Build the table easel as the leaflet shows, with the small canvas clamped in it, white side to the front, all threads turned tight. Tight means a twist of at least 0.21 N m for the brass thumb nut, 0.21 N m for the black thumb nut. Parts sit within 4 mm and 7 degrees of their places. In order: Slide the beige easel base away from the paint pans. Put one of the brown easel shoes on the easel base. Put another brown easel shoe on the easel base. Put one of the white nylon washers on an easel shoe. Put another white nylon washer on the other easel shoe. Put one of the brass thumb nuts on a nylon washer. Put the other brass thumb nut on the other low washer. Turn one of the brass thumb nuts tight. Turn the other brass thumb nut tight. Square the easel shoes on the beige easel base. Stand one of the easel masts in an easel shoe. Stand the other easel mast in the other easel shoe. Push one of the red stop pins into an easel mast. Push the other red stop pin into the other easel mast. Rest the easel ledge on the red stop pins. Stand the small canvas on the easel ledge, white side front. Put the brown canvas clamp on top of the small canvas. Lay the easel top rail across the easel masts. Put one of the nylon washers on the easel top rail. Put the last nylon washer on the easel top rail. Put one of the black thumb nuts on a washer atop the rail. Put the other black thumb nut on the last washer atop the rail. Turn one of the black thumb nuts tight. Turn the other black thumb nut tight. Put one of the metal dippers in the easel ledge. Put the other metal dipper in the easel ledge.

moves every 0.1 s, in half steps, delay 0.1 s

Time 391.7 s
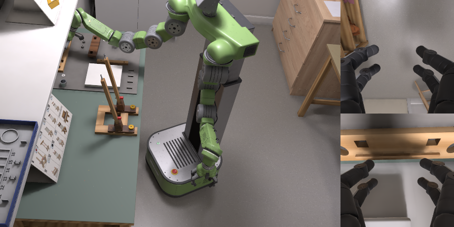C549 R370874690450586500500500400073t518455647i518545646m482545647r482456647e472846674 L577900484500600500600500497059t519538646i518462646m482462646r482538646e579858558

R504494499
hold
hold
hold
R498514498
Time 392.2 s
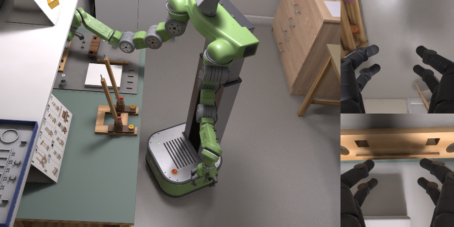C549 R370874690450586500500500400073t518455647i518545646m482545647r482456647e472846674 L577900484500600500600500497059t519538646i518462646m482462646r482538646e579858558

R492530499
R490540500
R490538500
R494530499
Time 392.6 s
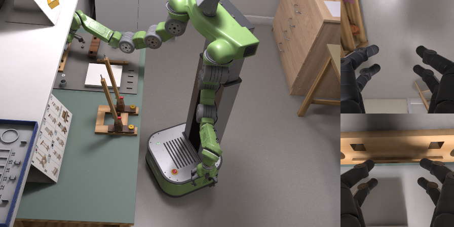C549 R368879689450587500500500400073t518455647i518545646m482545647r482456647e472846673 L577900484500600500600500497059t519538646i518462646m482462646r482538646e579858558

R498520500
R502514500
R502512500
hold
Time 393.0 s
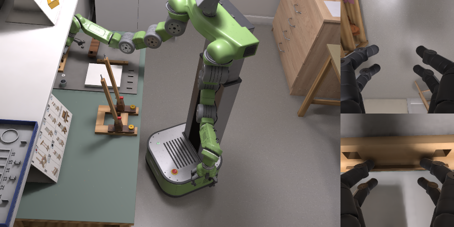C549 R367884689450586500500500400073t518455647i518545646m482545647r482456647e472847673 L577900484500600500600500497059t519538646i518462646m482462646r482538646e579858558

R504510501
R512510500
R522508501t500499500
R529508502i500501501
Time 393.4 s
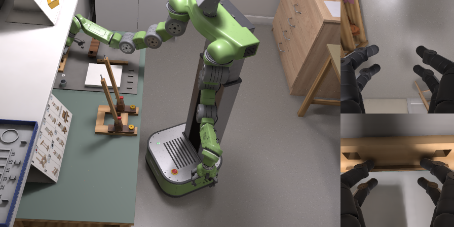C549 R367884689449586500500500400073t518455647i518545646m482545647r482456647e472847673 L577900484500600500600500497059t519538646i518462646m482462646r482538646e579858558

R531508501
R530510499
R526510500
R518510499
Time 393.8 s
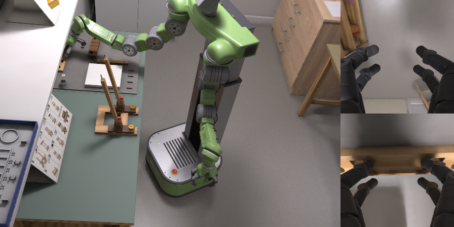C549 R372884689449586499500499400075t518455647i518546646m482545647r482456647e476851673 L577900484500600500600500497059t519538646i518462646m482462646r482538646e579858558

R510506500i500499501
R506492499
R504476499
R502460500i500499500
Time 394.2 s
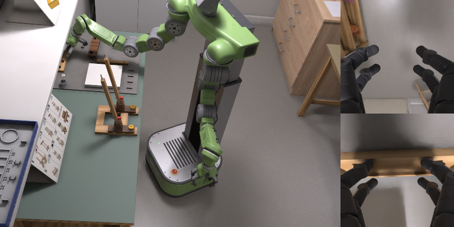C549 R374884689450586499500499400075t518455647i518546647m482545647r482456647e478852673 L577900484500600500600500497059t519538646i518462646m482462646r482538646e579858558

R502456500
R502472500i500500499
R502488500
hold
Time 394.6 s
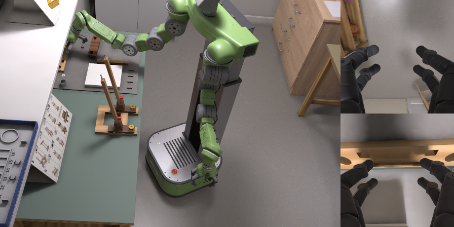C549 R374877689450586500500500400074t518455647i518545647m482545647r482456647e476850673 L577900484500600500600500497059t519538646i518462646m482462646r482538646e579858558

hold
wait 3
R502500500
hold
hold
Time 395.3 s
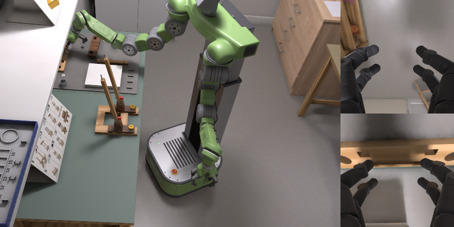C549 R374877689450586500500500400075t518455647i518545646m482545647r482456647e476850673 L577900484500600500600500497059t519538646i518462646m482462646r482538646e579858558

hold
R496490501
R490482500
R486482498500498500500
R484488499
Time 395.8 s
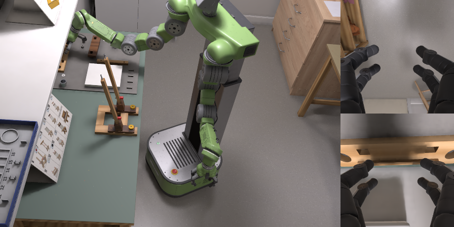C549 R373876689450586500500500400075t518455647i518545646m482545647r482456647e475849673 L577900484500600500600500497059t519538646i518462646m482462646r482538646e579858558

R490492500
hold
hold
R498514500
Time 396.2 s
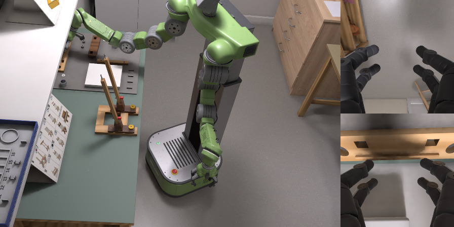C549 R371874689450587499501500400075t518455647i518545646m482545647r482456647e473846673 L577900484500600500600500497059t519538646i518462646m482462646r482538646e579858558

R492530501
R488540500
R488536500
R494528499
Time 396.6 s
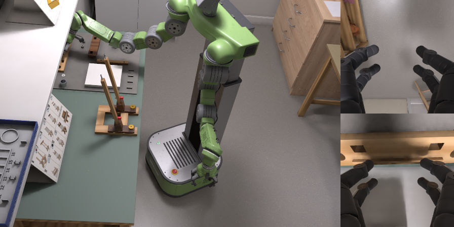C549 R369879689450587499501500400075t518455647i518545646m482545647r482456647e472847673 L577900484500600500600500497059t519538646i518462646m482462646r482538646e579858558

R498520500
R502516500
R502512502
hold
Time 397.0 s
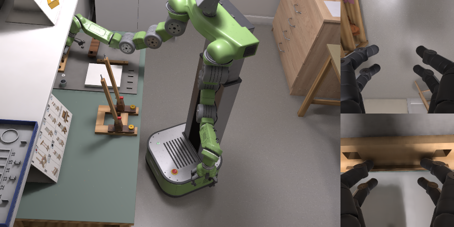C549 R367884689450586499501500400075t518455647i518545646m482545647r482456647e472847673 L577900484500600500600500497059t519538646i518462646m482462646r482538646e579858558

R504510501
R514510500
R526510500i500499501
R535510501t501500500
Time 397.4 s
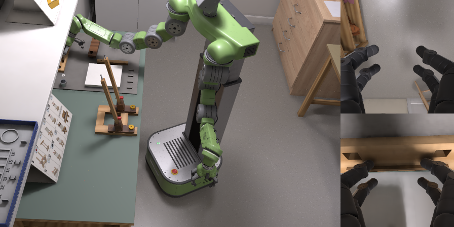C549 R368884689449586499501500400075t518455647i518545646m482545647r482456647e473848673 L577900484500600500600500497059t519538646i518462646m482462646r482538646e579858558

R533510501
R522510501t501501500i500499501
R510508500
R504494499
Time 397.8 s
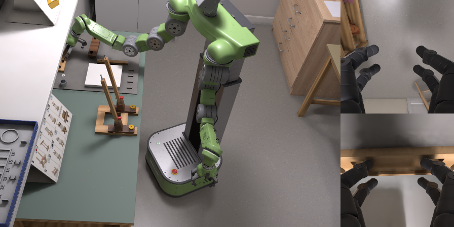C549 R373884689449586499501500400075t519455647i518545646m482545647r482456647e477852673 L577900484500600500600500497059t519538646i518462646m482462646r482538646e579858558

R504478499
R502462500
R502456500t499500500
R504470499
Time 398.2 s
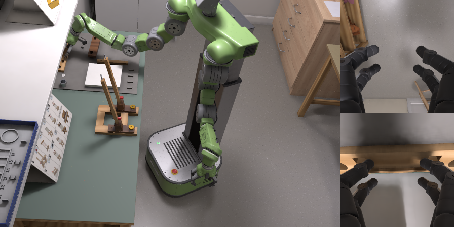C549 R373881689450586499501500400073t519455647i518545647m482545647r482456647e476851673 L577900484500600500600500497059t519538646i518462646m482462646r482538646e579858558

hold
hold
hold
hold
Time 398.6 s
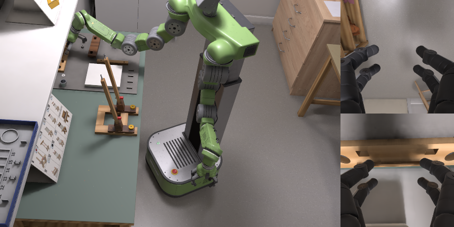C549 R374877689450586499501500400073t518455647i518545647m482545647r482456647e476850673 L577900484500600500600500497059t519538646i518462646m482462646r482538646e579858558

R502486500
R502476500
R502480500
R502492500
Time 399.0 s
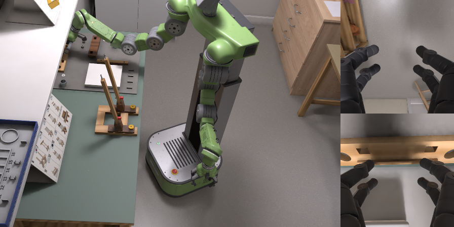C549 R374875689450586499501500400073t518455647i518545647m482545647r482456647e475849673 L577900484500600500600500497059t519538646i518462646m482462646r482538646e579858558

hold
hold
R492514501
R482528501
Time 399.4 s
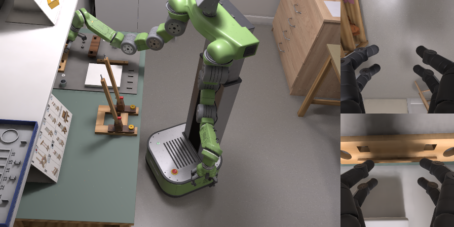C549 R373874689450587499501500400073t518455647i518545647m482545647r482456647e475848673 L577900484500600500600500497059t519538646i518462646m482462646r482538646e579858558

R478536499
R478534499
R484528499
R492522499
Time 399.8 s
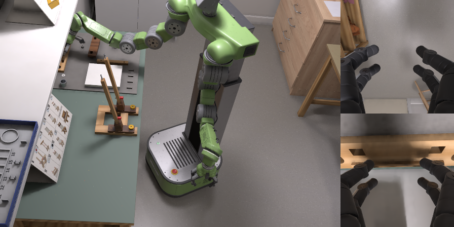C549 R369881689450587499501500400073t518455647i518544647m482545647r482456647e473847673 L577900484500600500600500497059t519538646i518462646m482462646r482538646e579858558

R498516500
R502514502
R504512501i500501500
hold
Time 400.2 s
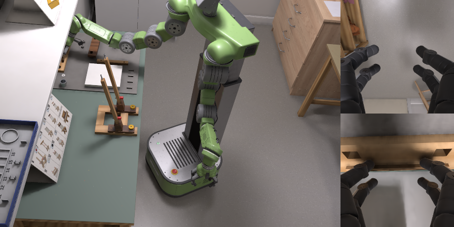C549 R367884689449586499501500400073t518455647i518545647m482545647r482456647e472847673 L577900484500600500600500497059t519538646i518462646m482462646r482538646e579858558

R514512500
R524510500
R524510500
R514508500
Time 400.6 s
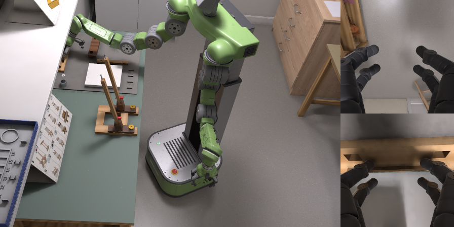C549 R369884689449586499501499400074t518455647i518545646m482545647r482456647e474848673 L577900484500600500600500497059t519538646i518462646m482462646r482538646e579858558

R506494501t501499500
R502476500
R500460500
R502456500
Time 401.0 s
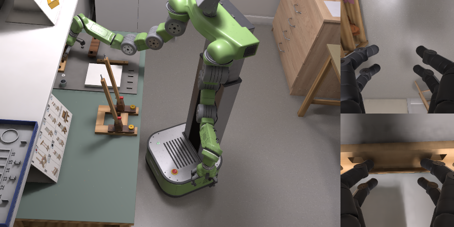C549 R370883689450587499501500400075t519455647i518546647m482545647r482456647e474849673 L577900484500600500600500497059t519538646i518462646m482462646r482538646e579858558

R504472501
hold
R502498500
hold
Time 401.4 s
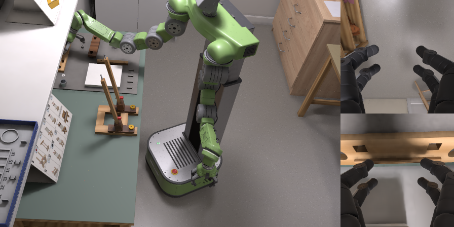C549 R371877689450586499501500400075t519455647i518546647m482545647r482456647e473847673 L577900484500600500600500497059t519538646i518462646m482462646r482538646e579858558

hold
hold
R504486499
R504476499
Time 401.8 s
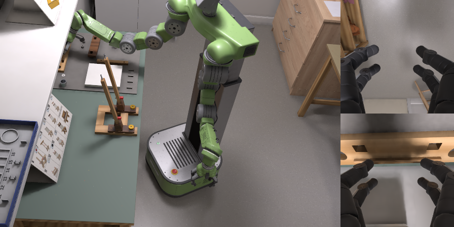C549 R370877689450587499501500400075t519455647i518546647m482545647r482456647e473847673 L577900484500600500600500497059t519538646i518462646m482462646r482538646e579858558

hold
R502492500
hold
hold
R494518501
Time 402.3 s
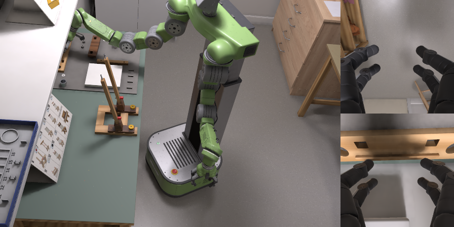C549 R371874689450587499501500400075t519455647i518546647m482545647r482456647e473846673 L577900484500600500600500497059t519538646i518462646m482462646r482538646e579858558

R488540500
R488546500
R490538500
R496528501
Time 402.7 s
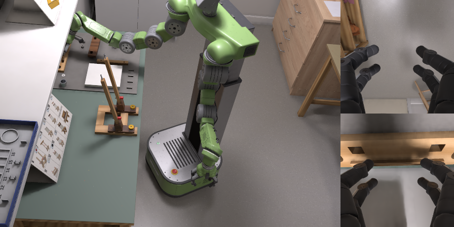C549 R368881689450587499501500400075t519455647i518546647m482545647r482456647e472846673 L577900484500600500600500497059t519538646i518462646m482462646r482538646e579858558

R500520500
hold
R506510501i500499500
R514510500t499501500
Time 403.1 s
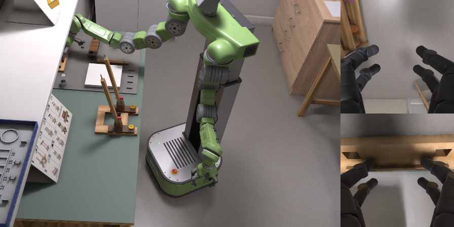C549 R367884689449586499501500400075t519455647i518546646m482545647r482456647e472847673 L577900484500600500600500497059t519538646i518462646m482462646r482538646e579858558

R526510500
R535510501
R535510501
R522510501
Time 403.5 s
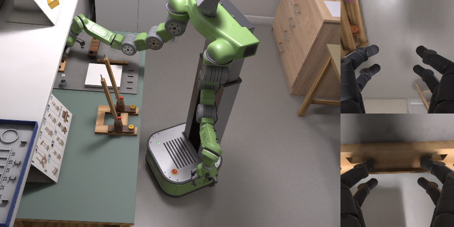C549 R371884689449586499501499400074t518455647i518545646m482545647r482456647e475850673 L577900484500600500600500497059t519538646i518462646m482462646r482538646e579858558

R510506500t501500500
R504492499i500499501
R502476500
R502460500
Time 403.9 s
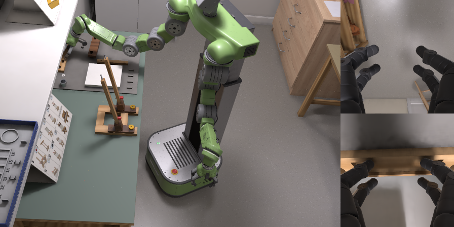C549 R374884689450586499501499400074t518455647i518545646m482545647r482456647e477851673 L577900484500600500600500497059t519538646i518462646m482462646r482538646e579858558

R504456499i500501500
R504470499i500501500
hold
hold
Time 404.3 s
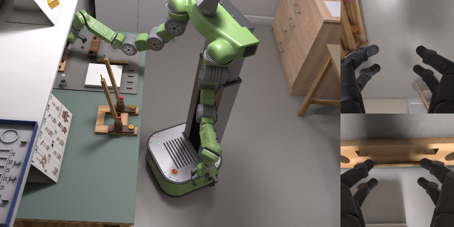C549 R374877689450586499501500400074t519455647i518545647m482545647r482456647e476849673 L577900484500600500600500497059t519538646i518462646m482462646r482538646e579858558

hold
hold
R502488500
R502478500
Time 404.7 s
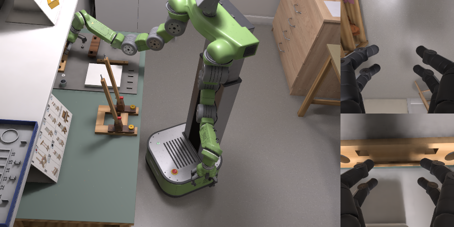C549 R373877689450587499501500400074t519455647i518545647m482545647r482456647e475849673 L577900484500600500600500497059t519538646i518462646m482462646r482538646e579858558

R502480500
hold
hold
hold
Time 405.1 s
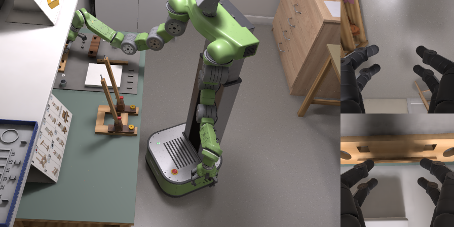C549 R374874689450586499501500400074t519455647i518545647m482545647r482456647e475848673 L577900484500600500600500497059t519538646i518462646m482462646r482538646e579858558

R492512501
R482528501
R476536500
R478536499
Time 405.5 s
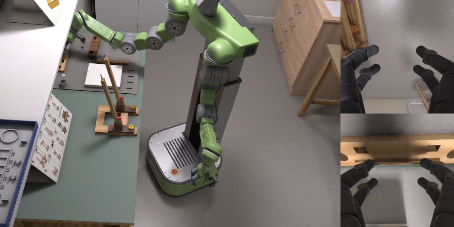C549 R371878689450587499501500400074t519455647i518545647m482545647r482456647e474848673 L577900484500600500600500497059t519538646i518462646m482462646r482538646e579858558

R486528500
R494520501
R498514500
R500512500
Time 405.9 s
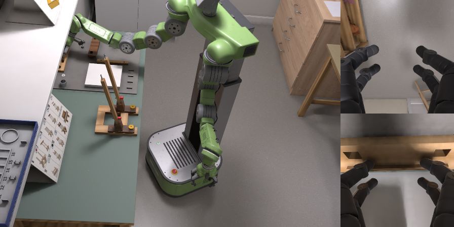C549 R367884689450587499501500400074t519455647i518545647m482545647r482456647e472847673 L577900484500600500600500497059t519538646i518462646m482462646r482538646e579858558

hold
R504510501
R514510500
R524510500
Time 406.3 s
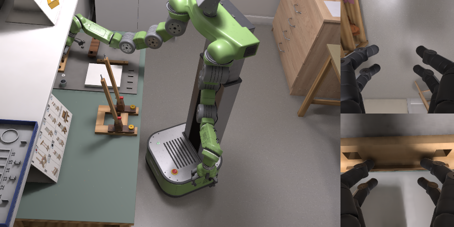C549 R368884689449586499501500400074t519455647i518545646m482545647r482456647e472847673 L577900484500600500600500497059t519538646i518462646m482462646r482538646e579858558

R522510501
R512508500
R506494501i500499500
R504476499
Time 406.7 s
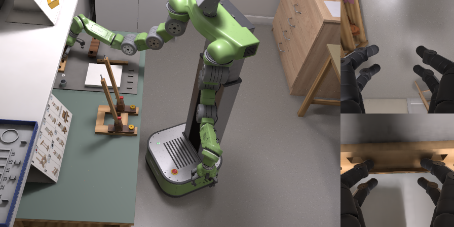C549 R370884689449586499501499400074t519455647i518545647m482545647r482456647e475849673 L577900484500600500600500497059t519538646i518462646m482462646r482538646e579858558

R502460500
R502458500
R502472500
R502488500
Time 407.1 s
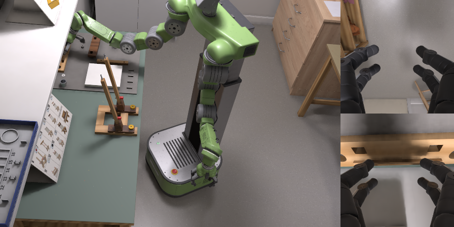C549 R370878689450586499501500400074t519455647i518545647m482545647r482456647e474847673 L577900484500600500600500497059t519538646i518462646m482462646r482538646e579858558

hold
hold
R502506500500500498500t500494500i500506500m500506500r500494500
R500516500t500489500i500511500m500511500r500488500
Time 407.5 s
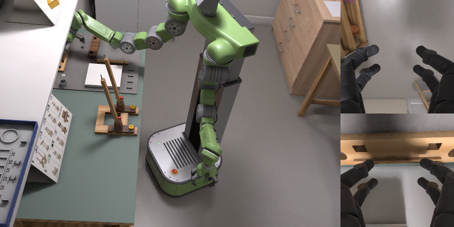C549 R370877689450587499501500400074t519455647i518545647m482545647r482456647e473847673 L577900484500600500600500497059t519538646i518462646m482462646r482538646e579858558

R500520500501500496500t500484500i500516500m500516500r500484500
R500520500501500496500t500483500i500518500m500518500r500482500
Rt500487501i500516500m500516500r500484500
Rt500491500r500490499
